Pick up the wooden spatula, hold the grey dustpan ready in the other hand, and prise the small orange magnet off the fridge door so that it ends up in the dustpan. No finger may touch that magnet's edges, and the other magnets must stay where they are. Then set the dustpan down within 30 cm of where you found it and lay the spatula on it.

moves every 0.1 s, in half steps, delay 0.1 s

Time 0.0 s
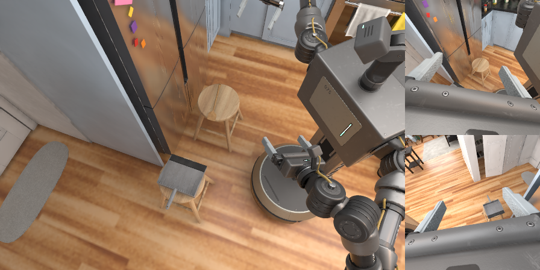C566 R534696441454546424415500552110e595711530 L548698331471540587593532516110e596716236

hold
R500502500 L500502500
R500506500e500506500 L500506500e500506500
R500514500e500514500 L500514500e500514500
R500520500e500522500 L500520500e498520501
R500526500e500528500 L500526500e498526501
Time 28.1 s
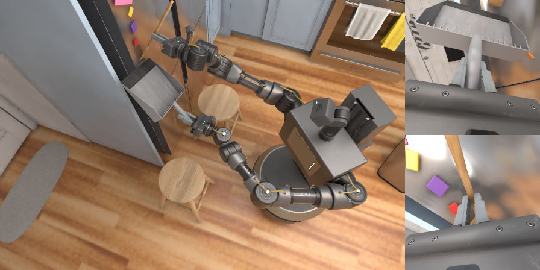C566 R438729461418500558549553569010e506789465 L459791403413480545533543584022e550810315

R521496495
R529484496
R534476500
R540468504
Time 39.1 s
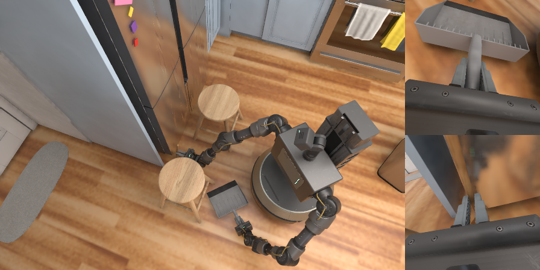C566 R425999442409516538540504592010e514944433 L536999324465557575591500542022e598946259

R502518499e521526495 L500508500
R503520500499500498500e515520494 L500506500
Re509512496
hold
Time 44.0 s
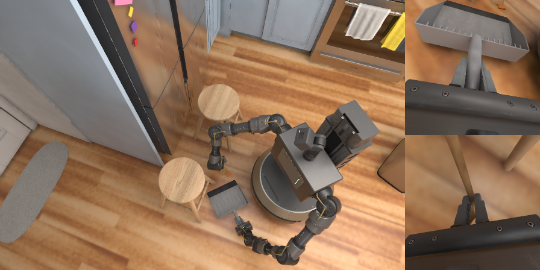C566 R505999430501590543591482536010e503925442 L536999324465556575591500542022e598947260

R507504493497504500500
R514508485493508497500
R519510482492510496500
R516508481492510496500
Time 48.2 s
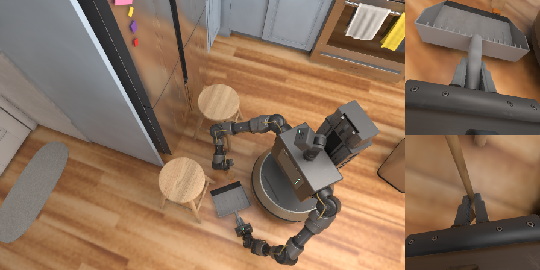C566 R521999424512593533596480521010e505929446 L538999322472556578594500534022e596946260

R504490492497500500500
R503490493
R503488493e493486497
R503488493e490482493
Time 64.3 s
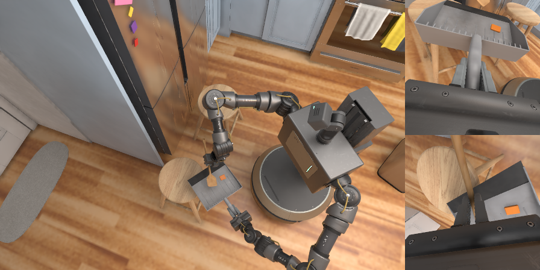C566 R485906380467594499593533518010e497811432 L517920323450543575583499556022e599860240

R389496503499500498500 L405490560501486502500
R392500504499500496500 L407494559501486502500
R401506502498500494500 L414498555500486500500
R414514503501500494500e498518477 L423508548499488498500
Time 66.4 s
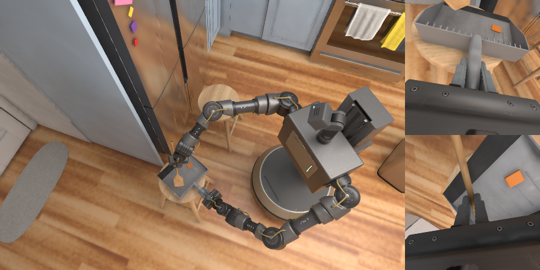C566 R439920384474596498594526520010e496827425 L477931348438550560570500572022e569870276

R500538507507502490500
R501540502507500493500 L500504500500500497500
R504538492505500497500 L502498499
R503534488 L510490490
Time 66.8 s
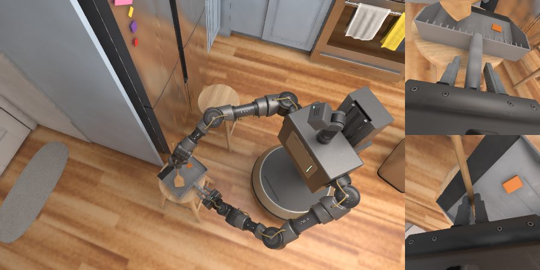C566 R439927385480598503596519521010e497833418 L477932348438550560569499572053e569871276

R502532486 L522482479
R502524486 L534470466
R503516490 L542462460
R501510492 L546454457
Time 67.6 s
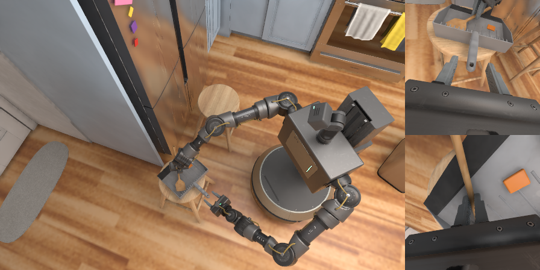C566 R440936381480598504596519520010e499841411 L489919336438550560569499572055e578862257

L519474482e514476475
R500500500 L510486490e508486487
hold
hold
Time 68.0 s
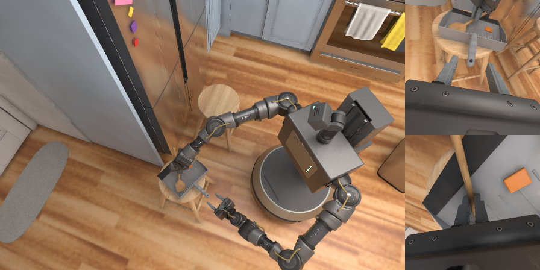C566 R440936381480598504596519520010e499841411 L494913332438550560569499572055e582857251

hold
R500500500500500500513
R500496500
R503480500
R506462501500500500537
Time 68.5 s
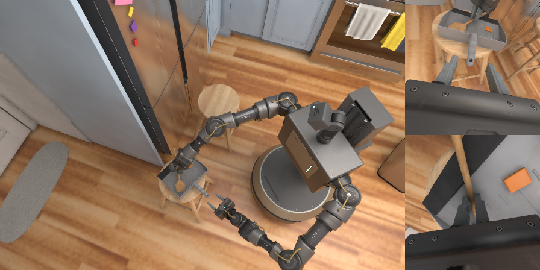C566 R440936381481598503596518520018e499841411 L494913332438550560569499572055e582857251

R514446502
R523434505
R534424510
R540418511
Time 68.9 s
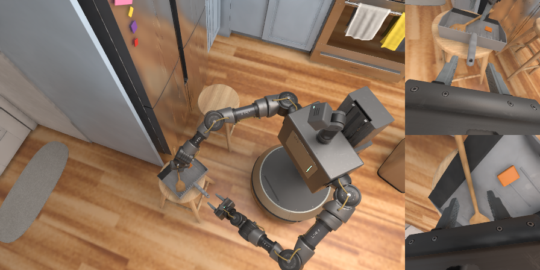C566 R443926381480598503596519520055e497832417 L494913332438550560569499572055e582857251

R543418511
R543422511
R533438508
R522458506
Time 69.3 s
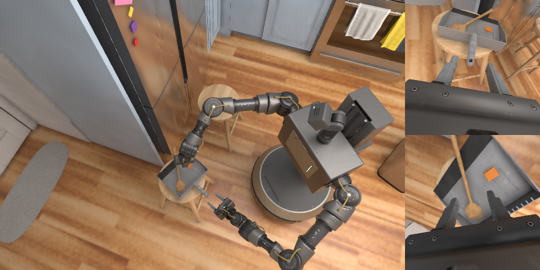C566 R451910383480598503596519521055e496820428 L494913332438550560569499572055e582857251

R512480503
hold
hold
hold
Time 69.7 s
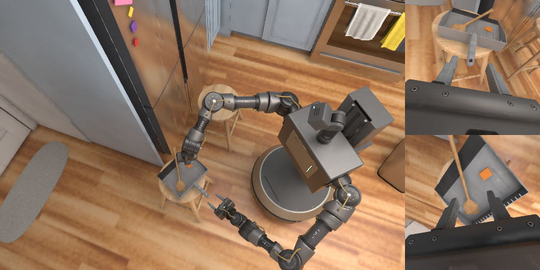C566 R454904384480598503596519520055e496816431 L494913332438550560569499572055e582857251

hold
hold
hold
hold
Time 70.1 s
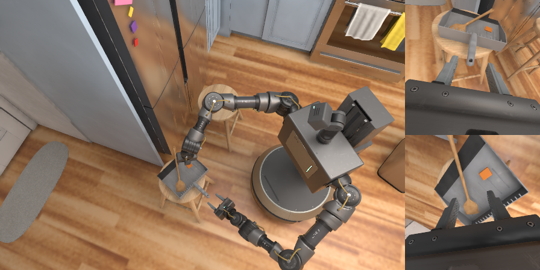C566 R454904384481598503596518520055e496816431 L494913332438550560569499572055e582857251

hold
hold
hold
hold
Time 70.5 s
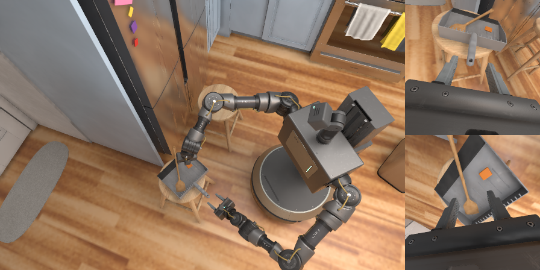C566 R454904384481598503596518520055e496816431 L494913332438550560569499572055e582857251

done
